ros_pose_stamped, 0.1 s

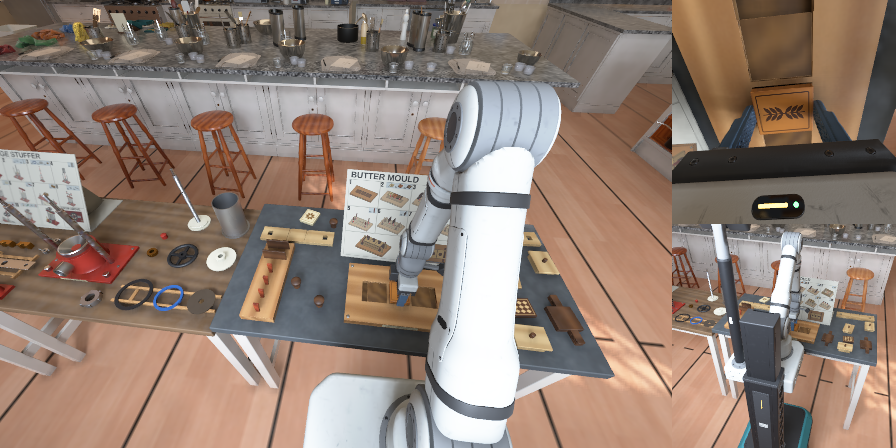R 431 -2 839, 0 1 -100, -100 3 0, 67. Base. Camera 4 157 1563, 69 6 -72, 8 -100 0
pose: {position: {x: 0.4312, y: -0.0016, z: 0.8386}, orientation: {x: -0.695, y: 0.719, z: 0.002, w: 0.003}}
gripper: {position: 0.0674}
base: {forward: 0.0000, left: 0.0000, turn_left: 0.000}

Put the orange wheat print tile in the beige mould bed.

pose: {position: {x: 0.4311, y: -0.0016, z: 0.8330}, orientation: {x: -0.695, y: 0.719, z: 0.002, w: 0.003}}
gripper: {position: 0.0574}
